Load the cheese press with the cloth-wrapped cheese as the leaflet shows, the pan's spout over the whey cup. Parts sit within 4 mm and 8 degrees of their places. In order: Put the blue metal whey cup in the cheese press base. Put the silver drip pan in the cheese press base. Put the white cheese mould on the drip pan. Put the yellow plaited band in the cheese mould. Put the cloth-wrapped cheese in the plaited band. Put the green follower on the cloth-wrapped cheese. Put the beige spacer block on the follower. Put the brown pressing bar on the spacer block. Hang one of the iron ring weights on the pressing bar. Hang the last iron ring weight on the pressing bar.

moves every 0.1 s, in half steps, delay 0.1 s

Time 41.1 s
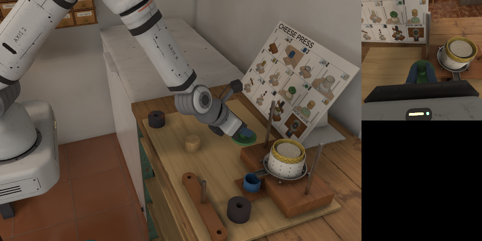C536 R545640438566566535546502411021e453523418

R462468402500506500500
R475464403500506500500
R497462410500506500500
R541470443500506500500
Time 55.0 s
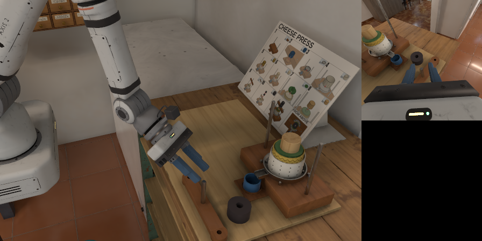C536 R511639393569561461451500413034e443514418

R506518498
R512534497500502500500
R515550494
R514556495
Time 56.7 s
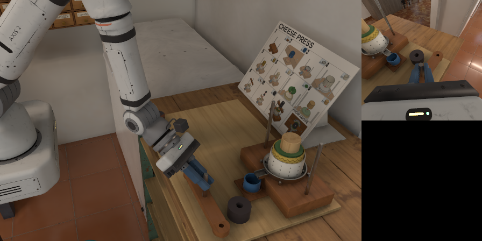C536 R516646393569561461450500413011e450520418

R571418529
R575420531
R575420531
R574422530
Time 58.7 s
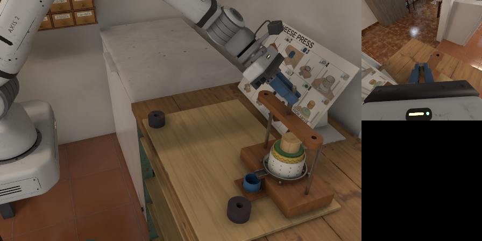C536 R567600414570561462451501413011e446516428

R521506510
R511508505
R503510501
R500514500
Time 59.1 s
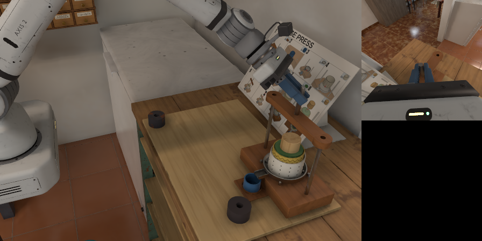C536 R572602416570561462451501413011e450520429

R498520501
R500528500
R500536500
R499540498
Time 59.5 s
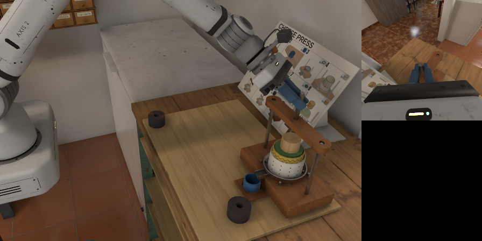C536 R572606416570561462451501413011e452522429

R499540498497500499500
R500530500
R500522500
R500510500
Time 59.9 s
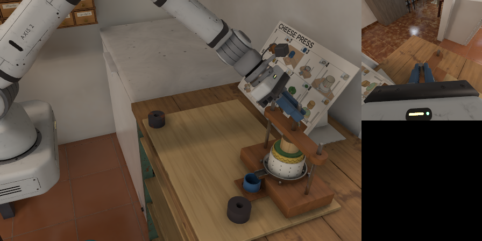C536 R572614416570560461451500413011e455525430

R499506498500502500519
hold
hold
hold
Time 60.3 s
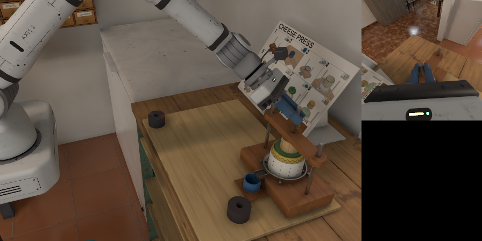C536 R572616416570560461451500413017e456526430

hold
hold
hold
hold
R485476510500500500540
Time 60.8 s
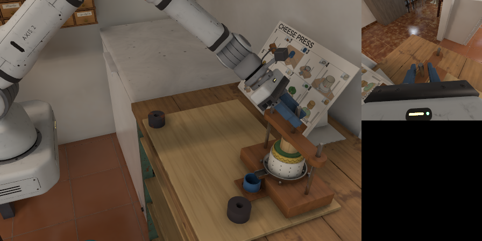C536 R572616415569560461450500413030e456526430

R466452518500500500540
R440438515500504500540
R420450496500508500537
R417486467498514501500
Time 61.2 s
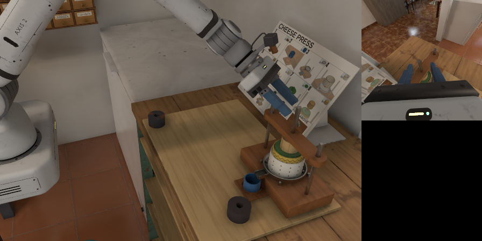C536 R564607418569560459449500414051e449520431

R421524440498518501500
R429554425498520501500
R438566424498518501500
R441574429500516500500
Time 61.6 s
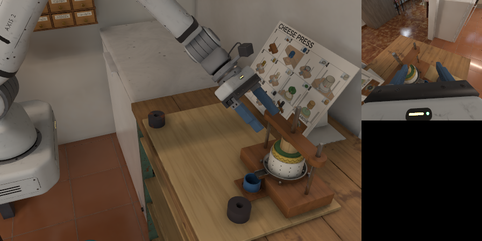C536 R548612406563560451439499421074e442514428

R444580436500514500500
R448588446499512498500
R455596456499510498500
R467604469502506499500
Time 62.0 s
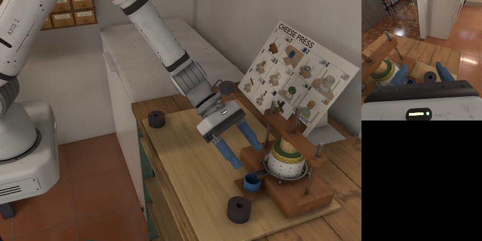C536 R537629393559560445432499426074e447517424

R476604480502504499500
R483590490502502499500
R489568498
R496536501
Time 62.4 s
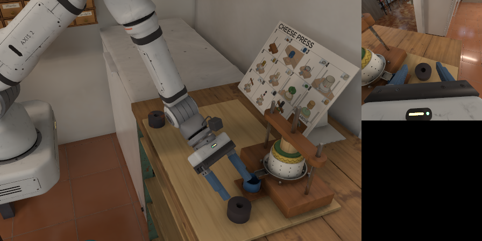C536 R533649389558560444430501428074e459528422

hold
hold
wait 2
R511518488
R520536476
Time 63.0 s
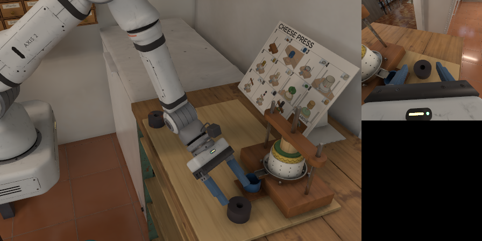C536 R532652390558560445430501428074e461531422

R520546476
R512538489500500500460
R503522498500500500460
R502508499500500500460
